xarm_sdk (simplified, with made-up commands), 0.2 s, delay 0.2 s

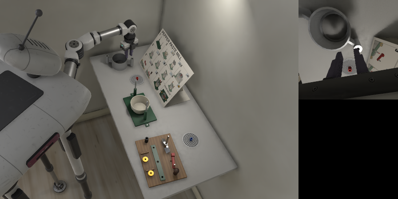R 879 59 116, -2 0 -100, 95 -31 -2, 26. Camera -199 -634 1304, 56 26 -79, 52 -85 9
arm.set_servo_cartesian([879.4, 58.7, 116.1, -179.1, 0.5, 71.8])
arm.set_gripper_position(203)

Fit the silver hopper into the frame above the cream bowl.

arm.set_servo_cartesian([909.1, 98.3, 101.4, -179.6, 0.5, 72.8])
